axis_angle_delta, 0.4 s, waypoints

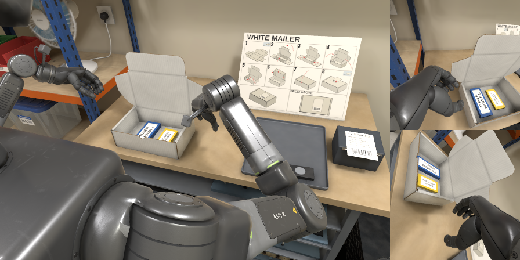R 521 -100 978, 31 -10 -94, 57 81 10, 56, tips 15 12 124, 21 83 125, 4 83 125, -12 84 122, -27 85 109. L 510 303 1043, 4 -67 -74, -100 -6 0, 31, tips 15 -24 124, 21 -70 126, 4 -70 125, -13 -70 121, -28 -73 109. Base. Camera -103 -316 1470, 72 31 -62, 34 -94 -7

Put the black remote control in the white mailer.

right position: -1.1 -12.7 -2.1; rotation: 0.26 0.26 -0.93 28.3; gripper: 5.7; thumb: 0.0 -0.2 0.0; index: 0.0 0.0 0.0; middle: 0.0 0.0 0.0; ring: 0.0 0.0 0.0
left position: 0.0 0.0 0.0; gripper: 3.1; thumb: 0.0 0.0 0.0; index: 0.0 0.0 -0.1; middle: 0.0 0.0 0.0; ring: 0.0 0.0 0.0; little: 0.0 0.0 0.0
base: 0.0 0.0 0.0
